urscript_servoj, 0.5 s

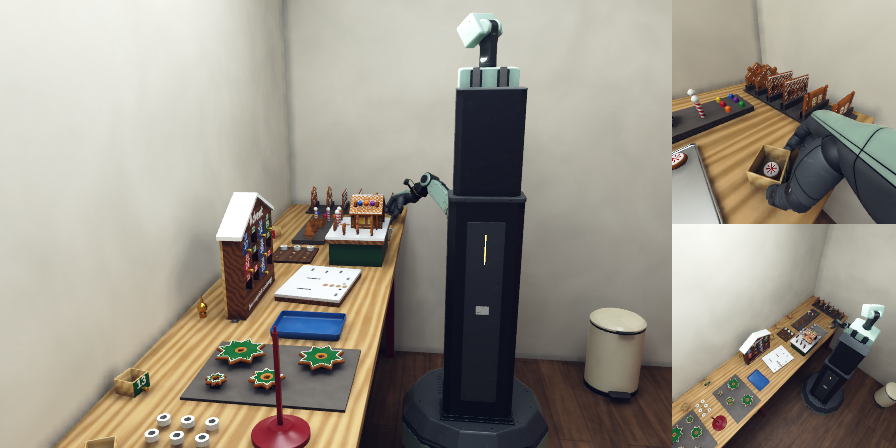R joints -28 5 105 29 -70 12, 475 379 882, -27 50 -82, 88 47 0, 32, tips 19 20 148, 20 92 150, 8 52 83, -13 48 74. Torso joints 665. Base. Camera -2170 210 1611, 95 15 -28, 15 -99 -2
servoj([-0.4926, 0.0838, 1.8403, 0.5048, -1.2280, 0.2106])
rq_move(183)
set_thumb([0.019, 0.020, 0.148])
set_index([0.020, 0.092, 0.150])
set_middle([0.008, 0.052, 0.083])
set_ring([-0.013, 0.048, 0.074])
set_torso([0.665])
set_base([0.000, 0.000, 0.0000])

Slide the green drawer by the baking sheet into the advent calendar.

servoj([-0.4891, 0.0865, 1.8517, 0.5120, -1.2395, 0.2173])
rq_move(217)
set_thumb([0.021, 0.039, 0.145])
set_index([0.022, 0.073, 0.147])
set_middle([0.008, 0.052, 0.078])
set_ring([-0.013, 0.050, 0.069])
set_base([0.000, 0.000, 0.0004])
